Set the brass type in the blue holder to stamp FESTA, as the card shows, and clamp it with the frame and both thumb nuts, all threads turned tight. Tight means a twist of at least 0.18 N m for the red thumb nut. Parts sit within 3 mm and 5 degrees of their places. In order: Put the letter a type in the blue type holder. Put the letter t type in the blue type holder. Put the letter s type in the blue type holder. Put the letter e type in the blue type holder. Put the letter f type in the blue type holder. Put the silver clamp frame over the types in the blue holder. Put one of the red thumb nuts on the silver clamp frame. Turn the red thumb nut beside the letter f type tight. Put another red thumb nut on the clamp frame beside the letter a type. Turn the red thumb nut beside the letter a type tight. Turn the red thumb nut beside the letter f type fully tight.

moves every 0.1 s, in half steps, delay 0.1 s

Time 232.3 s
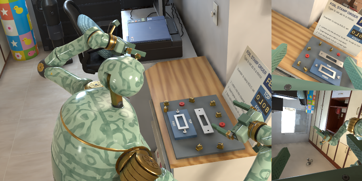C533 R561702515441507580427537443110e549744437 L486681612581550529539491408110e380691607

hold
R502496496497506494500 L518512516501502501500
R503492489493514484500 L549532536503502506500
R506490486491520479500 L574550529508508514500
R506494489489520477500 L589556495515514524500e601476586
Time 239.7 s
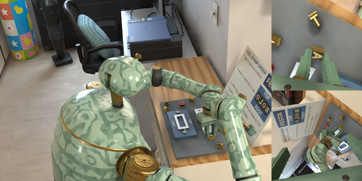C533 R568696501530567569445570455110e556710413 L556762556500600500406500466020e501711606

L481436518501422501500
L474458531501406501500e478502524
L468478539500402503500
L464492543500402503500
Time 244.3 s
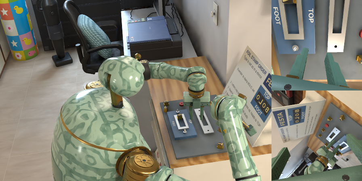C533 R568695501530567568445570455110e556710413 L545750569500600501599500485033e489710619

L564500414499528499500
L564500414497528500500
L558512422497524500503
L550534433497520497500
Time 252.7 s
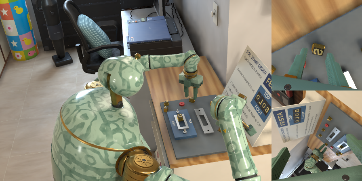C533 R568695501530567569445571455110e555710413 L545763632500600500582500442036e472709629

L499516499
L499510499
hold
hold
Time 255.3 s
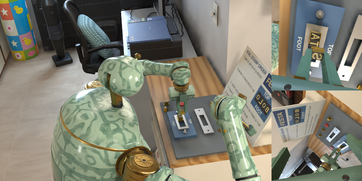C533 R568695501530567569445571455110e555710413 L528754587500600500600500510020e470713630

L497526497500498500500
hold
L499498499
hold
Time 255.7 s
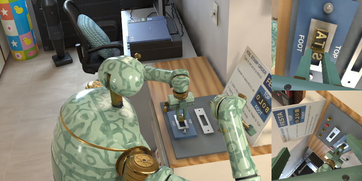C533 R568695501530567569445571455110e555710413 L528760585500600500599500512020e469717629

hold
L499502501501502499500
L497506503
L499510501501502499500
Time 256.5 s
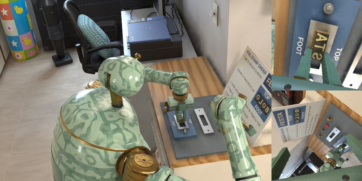C533 R568695501530567569445571455110e555710413 L528763586501600501599499511020e469718629

L500502503
L499500501
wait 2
L499500501500500500510
hold
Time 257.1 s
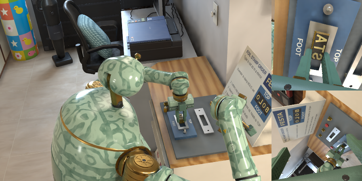C533 R568695501530567569445571455110e555710413 L528763586501600501599499511020e468718629

hold
hold
L499482499
L500454500
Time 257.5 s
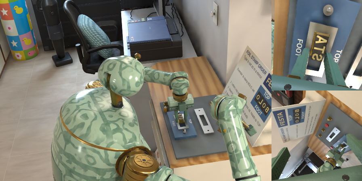C533 R568695501530567569445571455110e555710413 L527763586501600500599499511030e468718629

L494436517
L483440546500498500500
L474458572500498500503
L468480586499498501500
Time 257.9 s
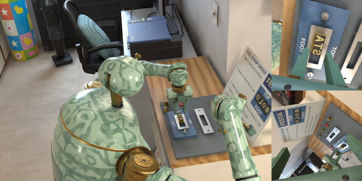C533 R568695501530566569445571455110e555710413 L526752591501600501599499511030e466712631

L467494593499498501500
L465500594500496500500
L465500594
L465498594
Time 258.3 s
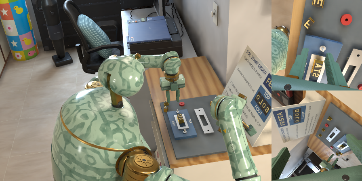C533 R568695501529566569445571455110e555710413 L520750610501600500599500513033e451708635

L470512584501498501503
L474536569501496501500
L482552545
L491550520
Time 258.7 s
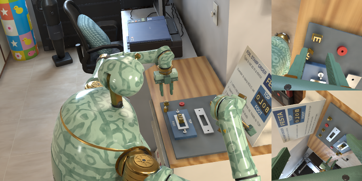C533 R568695501530566569445571455110e555710413 L514754628500600499599500515036e441707636

L497536503
hold
hold
L500498500
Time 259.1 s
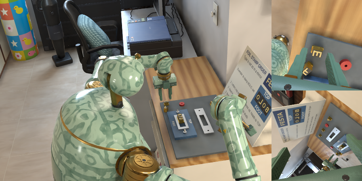C533 R568695501530567569445571455110e555710413 L513762631500600500599500515036e439709636

hold
L500504500
L500510500
L501516499500502500500
L501522499
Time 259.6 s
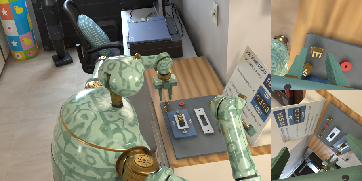C533 R568695501530567569445571455110e555710413 L513763631500600500599500515036e439709636

L500520500
L499514501
L499508499
hold
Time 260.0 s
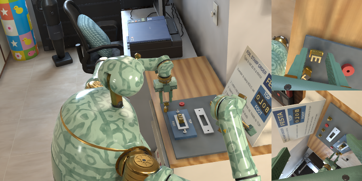C533 R568695501530567569445571455110e555710413 L513767631500600500599500514036e440711636

L500500500
L500498500501500499464
hold
L497500500500500500500
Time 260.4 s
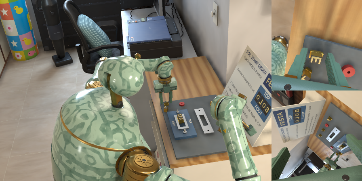C533 R568695501530567569445571455110e555710413 L513767631500600500599500515036e440711636

hold
hold
L500498500
hold
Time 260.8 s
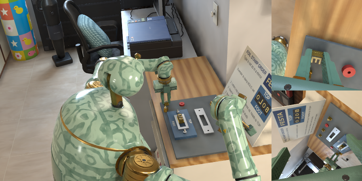C533 R568695501530567569445571455110e555710413 L513768631500600500599500515020e439711636

hold
hold
L499464499500504500500
L500432497500512500500
L503424489500542500500
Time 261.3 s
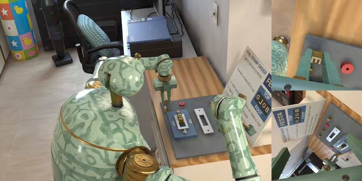C533 R568695501530567569445570455110e555710413 L513763631500600500599500512020e439710636

L508434476500574500500
L512454463500590500500
L515474452497594500500
L515490447497596500500
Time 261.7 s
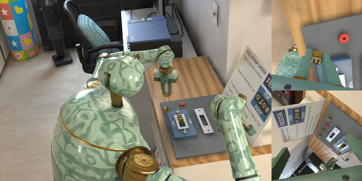C533 R568695501530567569445571455110e555710413 L515751625500600501591500459020e442706636

L515496447499594499500
L517500445499594499500
L517500445499594499500
L517498445500596500500
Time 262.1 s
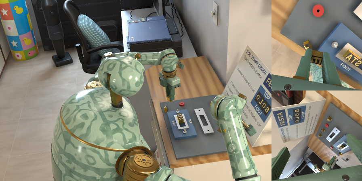C533 R568695501530567569445571455110e555710413 L518750613500600500542500409020e448705636

L517498445499596499500
L518498447499594499500
L515498447499594499500
L517498445499594499500
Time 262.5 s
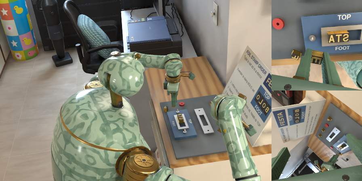C533 R568695501530567569445571455110e555710413 L522750602500600500473500404020e456704635

L517498445499594499500
L517498445499594499500
L517502445499594499500
L517516445499588499500
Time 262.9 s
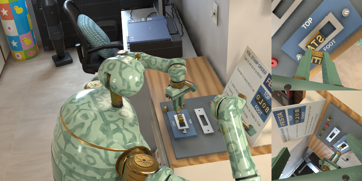C533 R568695501530567569445571455110e555710413 L525750590500600500417500445020e464701633

L515532447499578499500
L509542466499548499500
L503544486
L499528499
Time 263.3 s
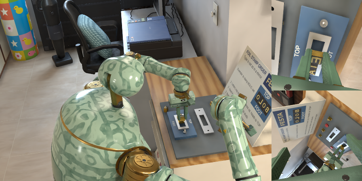C533 R568696501530567569445570455110e555710413 L528758581500600500401500488020e472703629

hold
L499498499501500499500
L499498499
hold
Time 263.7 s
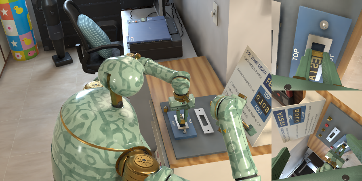C533 R568695501530567569445571455110e555710413 L528760581500600500401500488020e472705629

hold
L497502503
L497506506503502500500
L497510506
L499508501
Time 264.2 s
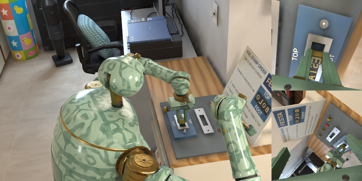C533 R568695501530567569445571455110e555710413 L528761582500600501401500489020e472705629

L499508501
L499508501
hold
L499502501
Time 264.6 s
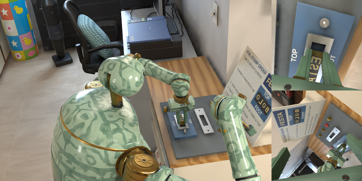C533 R568695501530567569445571455110e555710413 L528763582500600501401500489020e472706629

hold
hold
hold
L499500501500500500510
hold
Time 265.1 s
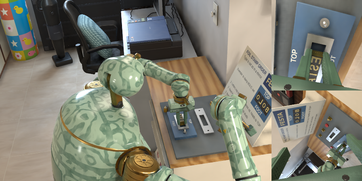C533 R568695501530566569445571455110e555710413 L528763582500600501401501489020e472706630

hold
L500498500
L500480500
L499450501500498500500
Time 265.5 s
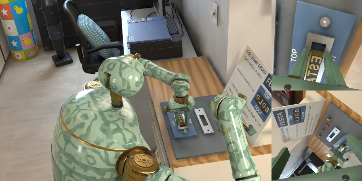C533 R568695501530567569445571455110e555710413 L528763583500600501401500489030e471706630

L490436518500482500500
L475442549500456500500
L463462574500436500503
L456482587500426500500
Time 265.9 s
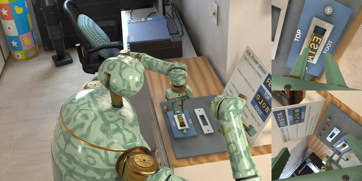C533 R568695501529566569445571455110e555710413 L524751590501600501405501467030e467701632

L453496589499424501503
L454500591499424501500
L456514584500428500500
L463536571501438501500
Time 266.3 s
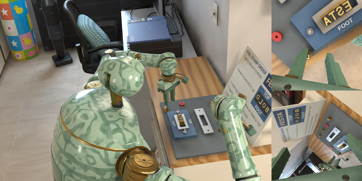C533 R568695501529566569445571455110e555710413 L515751609500600499438500422034e449701636

L475550549501456501500
L488550522501478501500
L496536504
L499516499
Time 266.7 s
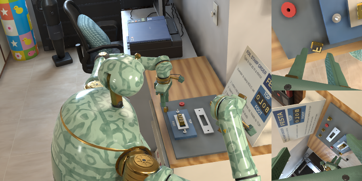C533 R568695501530567569445571455110e555710413 L511761618500600500461499408034e440704636

hold
hold
L500506500
L499514501501502499500
L499520501
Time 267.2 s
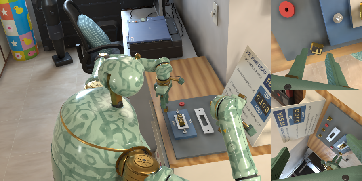C533 R568695501530566569445571455110e555710413 L511762618500600500461500408034e440705636

L497520500
L500516500
L499512501
hold
